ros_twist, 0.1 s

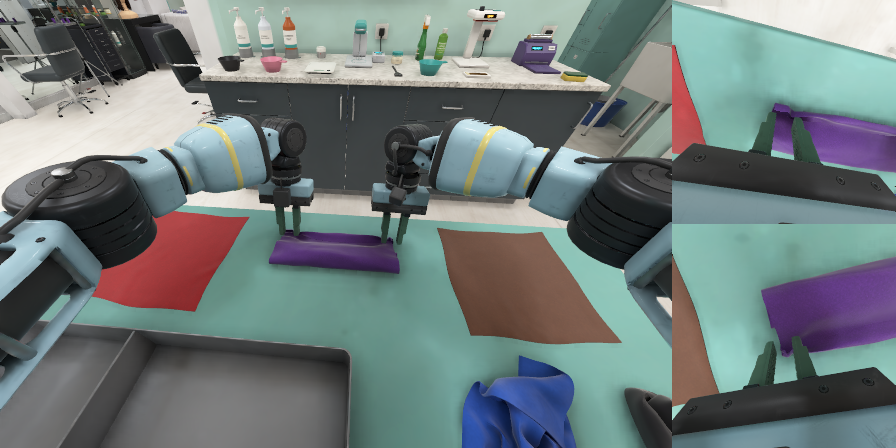R 572 -129 847, -30 4 -95, 10 99 1, 24. L 599 110 847, -30 3 -95, -10 -99 0, 24. Base. Head 0 46. Camera 210 0 1266, 70 0 -72, 0 -100 0

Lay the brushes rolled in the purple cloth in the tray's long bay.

right_twist: {linear: {x: 0.056, y: -0.010, z: 0.011}, angular: {x: -0.04, y: -0.35, z: -0.04}}
right_gripper: {position: 0.024}
left_twist: {linear: {x: 0.057, y: -0.005, z: 0.016}, angular: {x: -0.05, y: -0.31, z: -0.04}}
left_gripper: {position: 0.024}
cmd_vel: {linear: {x: 0.000, y: 0.000}, angular: {z: 0.00}}
head: {pan: 0.00, tilt: 0.00}
